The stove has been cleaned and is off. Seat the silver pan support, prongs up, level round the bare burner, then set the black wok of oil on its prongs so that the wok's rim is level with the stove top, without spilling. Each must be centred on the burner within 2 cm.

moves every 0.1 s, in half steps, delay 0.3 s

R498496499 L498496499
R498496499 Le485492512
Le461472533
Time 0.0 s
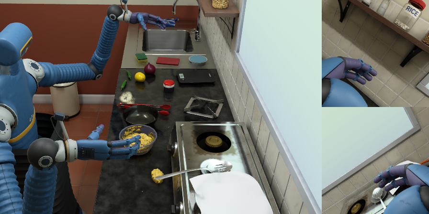C532 R471665471549520585587498450116t515473639i523611642m506611642r489611637e392774427 L495656695567526431429495429116t515527639i523389642m506389642r489389637e396749752

Le444458547
L495498503e442454546
Le441450543
Le442448540
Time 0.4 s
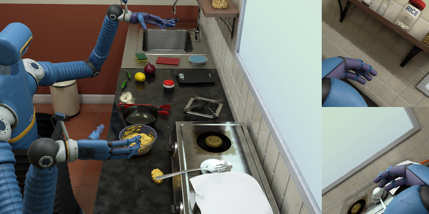C532 R471665471549520585587498450116t515473639i523611642m506611642r489611637e392774427 L495656695567527431430495429116t515527639i523389642m506389642r489388637e390744757

L498496499e445444536
Le449444531
Le451446528
Le454444523
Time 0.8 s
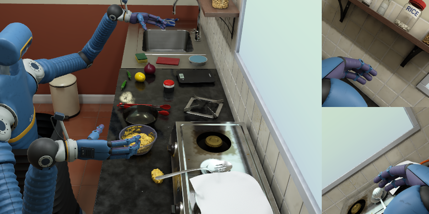C532 R471665471549520585587498450116t515473639i523611642m506611642r489611637e392774427 L495656695567527431429495429116t515527639i523389642m506389642r489388637e378732766

Le458446519
Le463452517
Le468456513
Le473462510
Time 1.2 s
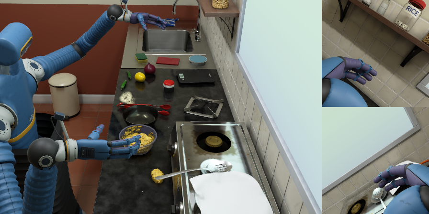C532 R471665471549520585587498450116t515473639i523611642m506611642r489611637e392774427 L495656695567527431430495429116t515527639i523389642m506389642r489388637e367720771

Le477462507
Le478472507
Le484476505
Le486478504
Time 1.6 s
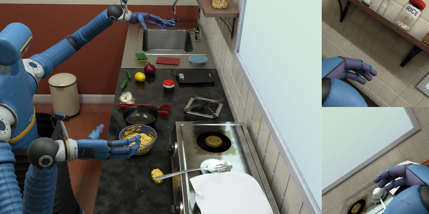C532 R471665471549520585587498450116t515473639i523611642m506611642r489611637e392774427 L495656695567527431430495429116t515527639i523389642m506389642r489388637e361711774

Le489476502
Le489478502
hold
Le492488504
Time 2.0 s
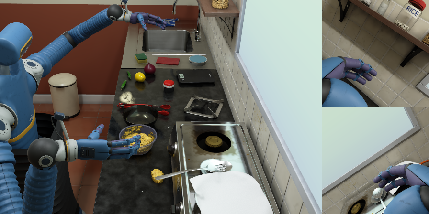C532 R471665471549520585587498450116t515473639i523611642m506611642r489611637e392774427 L495656695567526431429495429116t515527639i523389642m506389642r489388637e357706775

Le493484502
hold
Le495488503
hold
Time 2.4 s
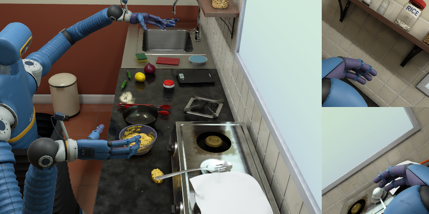C532 R471665471549520585587498450116t515473639i523611642m506611642r489611637e392774427 L495656695567526431429495429116t515527639i523389642m506389642r489388637e354702775

Re499502502 Le494486500
hold
Re501502498 Le496490501
hold
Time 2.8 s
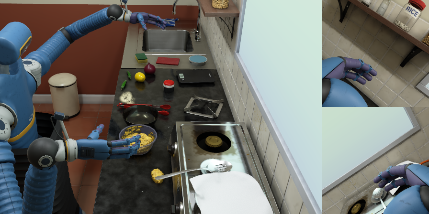C532 R471665471549520585587498450116t515473639i523611642m506611642r489611637e392774427 L495656695567527431429495429116t515527639i523389642m506389642r489388637e353700775

Re502502501 Le496490501
hold
Le496492499
hold
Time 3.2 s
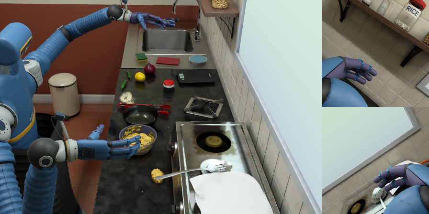C532 R471665471549520585587498450116t515473639i523611642m506611642r489611637e392774427 L495656695567527431429495429116t515527639i523389642m506389642r489388637e352698775

Re499502502 Le496488501
hold
hold
Re500502500 Le496490499
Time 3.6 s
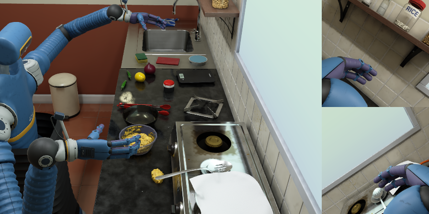C532 R471665471549520585587498450116t515473639i523611642m506611642r489611637e392774427 L495656695567527431429495429116t515527639i523389642m506389642r489388637e351696775

hold
hold
Re501502503 Le496488499
hold
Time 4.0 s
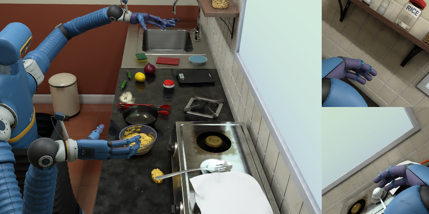C532 R471665471549520585587498450116t515473639i523611642m506611642r489611637e392774427 L495656695567526431429495429116t515527639i523389642m506389642r489388637e350695775

hold
hold
hold
hold
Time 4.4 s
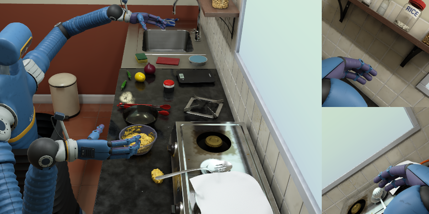C532 R471665471549520585587498450116t515473639i523611642m506611642r489611637e392774427 L495656695567526431429495429116t515527639i523389642m506389642r489388637e349693775

R497496501
R498494506
R498490512498498499500
R499488516496496499500
R499484521496494499500
R498482525496494499500e519484500
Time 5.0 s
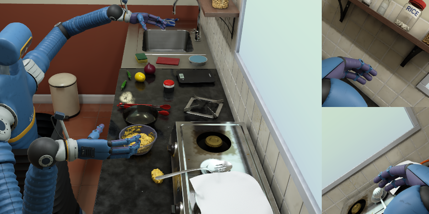C532 R471665472549520585587498450116t515473639i523611642m506611642r489611637e392773427 L495656695567527431429495429116t515527639i523389642m506389642r489388637e349693775

R499480529496494501500e522480499
R499478535496494501500e522476497
R498474537494492500500e522472493
R497474541492492499500e522468493
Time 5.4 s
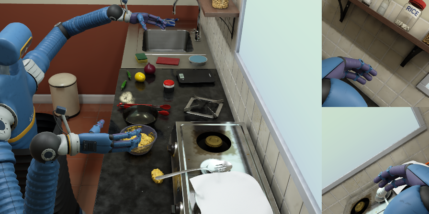C532 R471662477546522586589496454116t515473639i523611642m506611642r489611637e396769426 L495656695567527431429495429116t515527639i523389642m506389642r489388637e349693775

R495472545492492499500
R492472548492490499500
R492474550491490501500
R492472550489492501500
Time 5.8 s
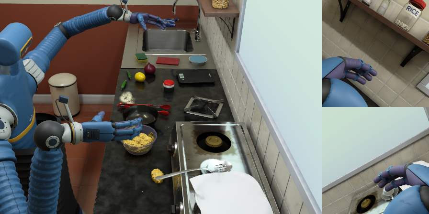C532 R471658486541527587591494459116t515473639i523611642m506611642r489612637e400761424 L495656695567527431429495429116t515527639i523389642m506389642r489388637e349693775

R491472552489492501500
R488474553489490501500
R486476552487490502500e520448490
R487476551487492502500e515442486
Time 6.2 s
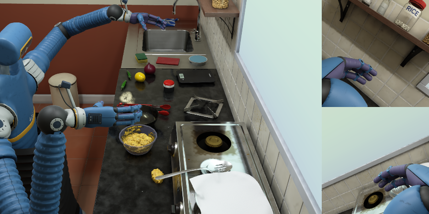C532 R469653496535533587593492465116t515473639i523611642m506611642r489612637e405751421 L495656695567527431429495429116t515527639i523389642m506389642r489388637e349693775

R485478550487494502500e511442485
R484482547487494502500e509442486
R483484545486494504500e507442485
R481486542486494504500e504440487
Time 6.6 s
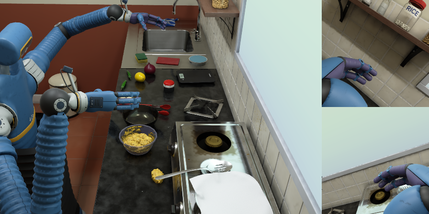C532 R467649508529542586596491472116t515473639i523611642m506611642r489612637e408738418 L495656695567526431429495429116t515527639i523389642m506389642r489388637e349693775

R481488538486496504500e499440485
R482490534486498504500e496438486
R482492530485498506500e492438485 L496496499
R483494526487498506500e490440486
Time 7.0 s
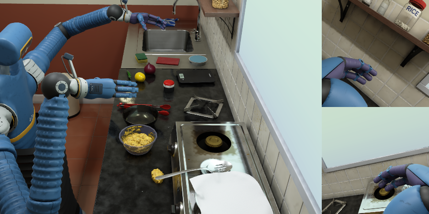C532 R464647517525552582597490477116t515473639i523611642m506611642r489612637e409725415 L495656695567526431429495429116t515527639i523389642m506389642r489388637e349693775

R482498521487500506500e484442484
R483500518487502506500e482446483
R484500511487502506500e480448485
R485500508487504506500e478450484
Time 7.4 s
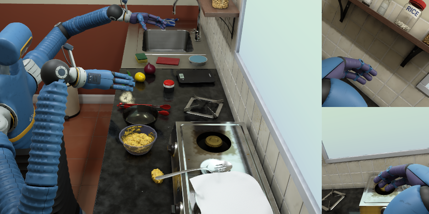C532 R460646523521561577597492479116t515473639i523611642m506611642r489612637e407712412 L495656695567526431429495429116t515527639i523389642m506389642r489388637e349694775

R486502504489504507500e474452485
R485504501490504505500e471454486
R486504497492506506500e469458485 Le498496499
R485506493491506508500e471462486
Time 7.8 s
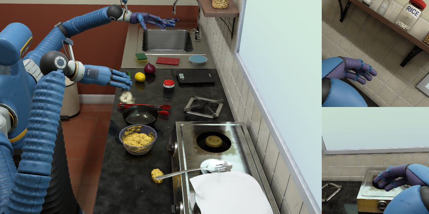C532 R457648526520568570597495478116t515473639i523611642m506611642r489612637e403700409 L495656695567526431429495429116t515527639i523389642m506389642r489388637e349693775

R487502489493506508500e473462487
R487506487494506506500e468470489
R489504488494506506500e468472487
R489506484494506506500e466472488
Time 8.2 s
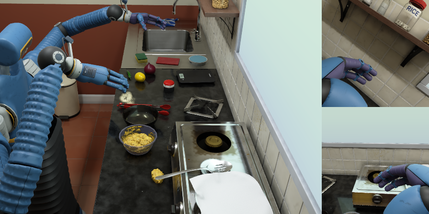C532 R455650525519574565597498474116t515473639i523611642m506611642r489612637e396692406 L495656695567526431429495429116t515527639i523389642m506389642r489388637e349693775

R489506484496508507500e468480487
R489504484496508505500e470480490
R489506484496506505500e473482493
R491504484498506506500e473486491
